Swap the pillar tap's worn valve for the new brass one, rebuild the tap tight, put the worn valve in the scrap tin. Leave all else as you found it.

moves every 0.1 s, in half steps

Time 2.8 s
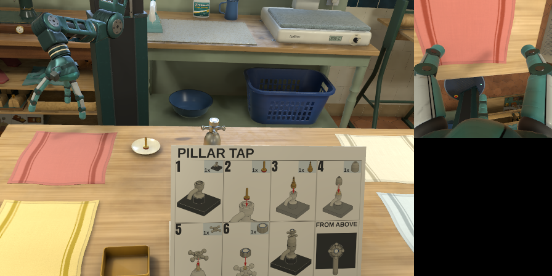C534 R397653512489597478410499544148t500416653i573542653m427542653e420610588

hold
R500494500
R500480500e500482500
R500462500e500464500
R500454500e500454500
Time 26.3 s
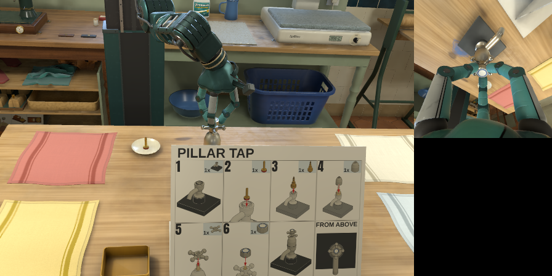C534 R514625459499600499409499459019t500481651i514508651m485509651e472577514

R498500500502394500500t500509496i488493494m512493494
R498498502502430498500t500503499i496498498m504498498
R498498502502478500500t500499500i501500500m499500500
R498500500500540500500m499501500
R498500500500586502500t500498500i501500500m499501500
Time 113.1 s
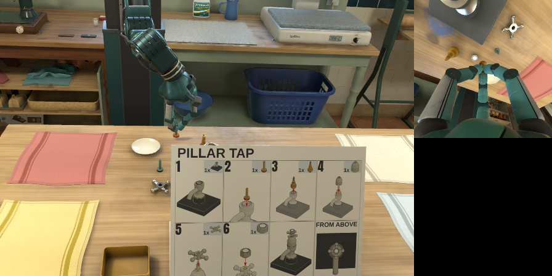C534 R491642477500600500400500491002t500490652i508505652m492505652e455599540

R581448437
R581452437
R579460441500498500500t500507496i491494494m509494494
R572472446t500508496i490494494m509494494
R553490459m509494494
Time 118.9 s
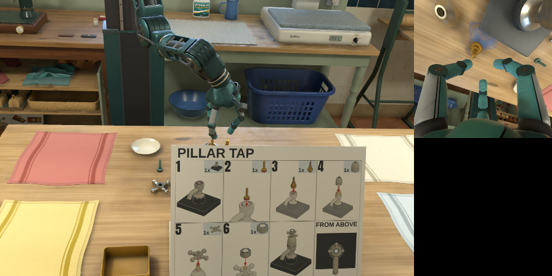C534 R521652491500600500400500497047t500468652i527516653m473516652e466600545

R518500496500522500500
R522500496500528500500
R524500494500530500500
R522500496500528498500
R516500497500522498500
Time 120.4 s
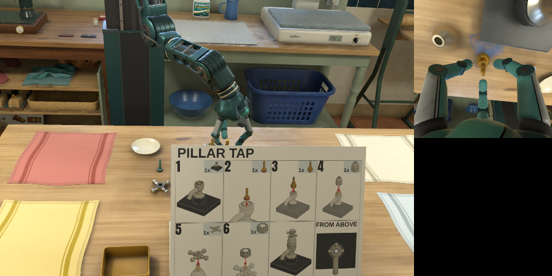C534 R527661490500600500404500527047t500468652i527516653m473516652e469599545

R500560500
R500546500
R500532500
R500516500
R500506500t500502500i497498500m502499500
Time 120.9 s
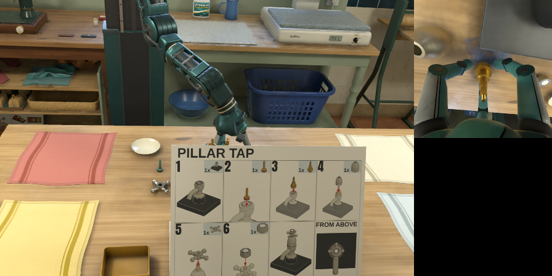C534 R528674490500600500404500526047t500468652i527516653m473516652e470598544

Rt500508500i492496500m507496500
Rt500501500i498499499m501499500
Rt500506498i491495497m508495497
Rt500503500i497498500m502499500
Rm503498501
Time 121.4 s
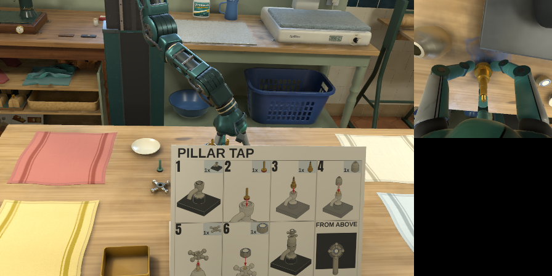C534 R528674490500600500404500526033t500475651i521512651m478513651e470598544

Rt500502501i503502501m497502501
Rt500499501i499499500m501500500
Rt500505498i491495496m509495496
Rt500512495i482489492m518490492
Rt500516493i479488489m521488490
R500496500m519489490
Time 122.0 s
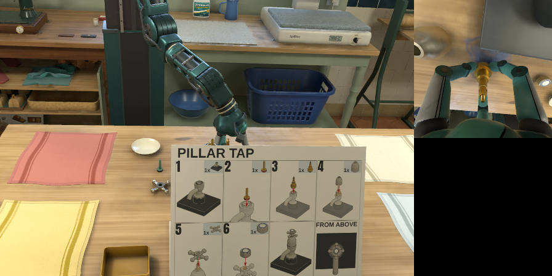C534 R528674490500600500404500526028t500478652i519511652m480512652e470598544

R500480498
R498458496
R495432488500492500500
R490414481500484500500
R485404467500474500500
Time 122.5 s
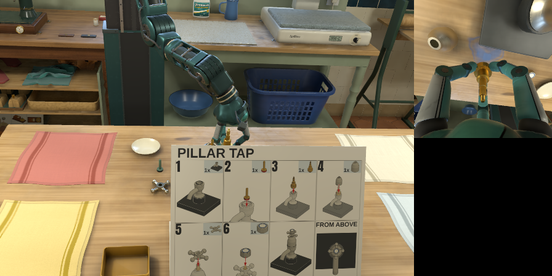C534 R527661487500600499402501521028t500478652i519511652m480512651e469598544

R480406456500468502500
R479414448500462502500
R479422448502460500500
R477426448502460500500
R477428448500462500500
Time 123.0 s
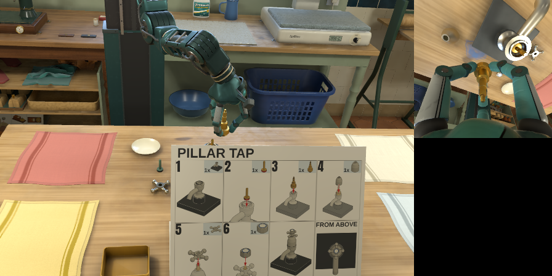C534 R521640475500600499401500489028t500478652i519511652m480512651e471591530

R480430450500462500500
R480436450500462502500
R480450452500464502500
R480468456500466500500
R485496465502472500500
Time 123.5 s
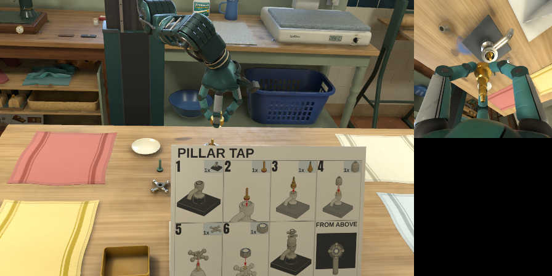C534 R516626463500600499410500457028t500478652i519511652m480512651e473578515

R488520475502482500500
R493532489500490502500
R498528496
R502518500
R500510500
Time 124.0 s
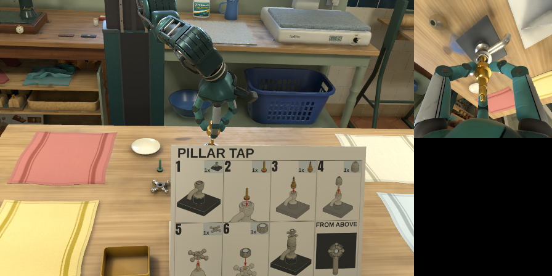C534 R514632459500600500414500449028t500478652i519511652m480512651e473574511

hold
hold
hold
R500510500
R500522500
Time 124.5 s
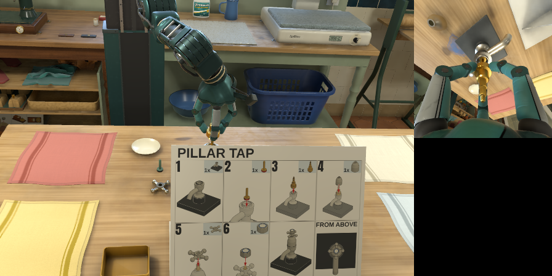C534 R514634459500600500414499449028t500478652i519511652m480512651e473574511

R500530500
R500530500
R500528500
R500522500500506498500
R498512500500544498500
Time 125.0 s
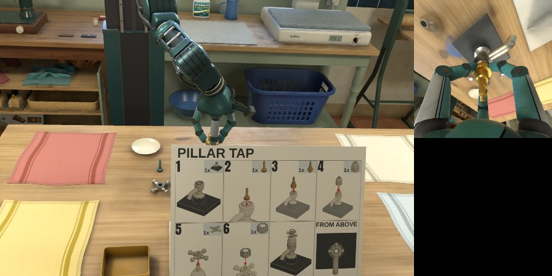C534 R514641459500600500412500453028t500478652i518511652m480512651e473573510

R498502500498588500500
R500502500500612500500
R500502500500616500500
R500502500500614500500
R500502500500608500500
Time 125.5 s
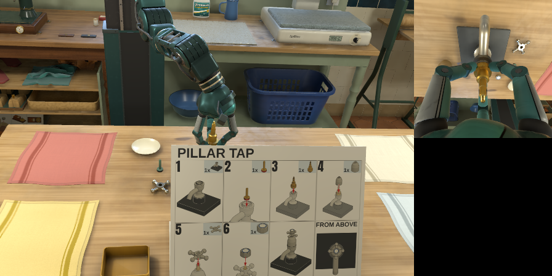C534 R514641459500600501411499546028t500478652i518511652m480512651e469588525

R500502500498570498500
hold
hold
hold
R500502500500502500500t500507497i490494496m510494496
R500502500500496500500t500499500i499500500m501500500
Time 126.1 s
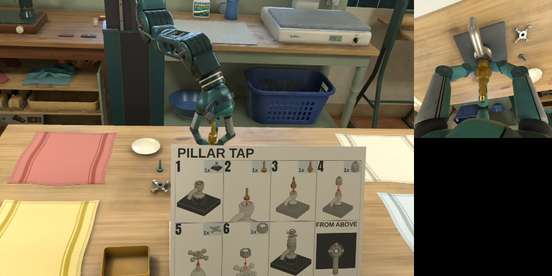C534 R514641459500600499423501564028t500478652i519511652m480512652e470591529

R500502500500460502500i501500500m499500500
R500502500501422506500t500499500i501501500m499501500
R502502500499402506500t500499500i501501500m498501500
R502498500496398504500
R500498500496396502500t500499500
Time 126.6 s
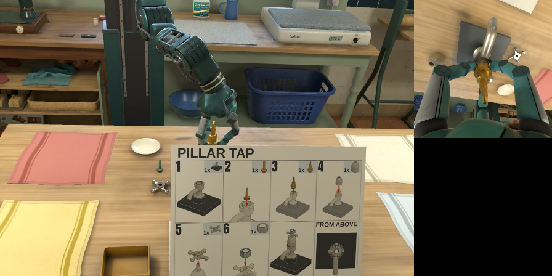C534 R514642459497600497400497506033t500475652i521512652m478513652e470585522

R500496500496396500500t500500499
R498496500494398501500
R500498500494398501500
R500498500494398501500i500500499
R500496500496404498500t500498501i498499500m501499500
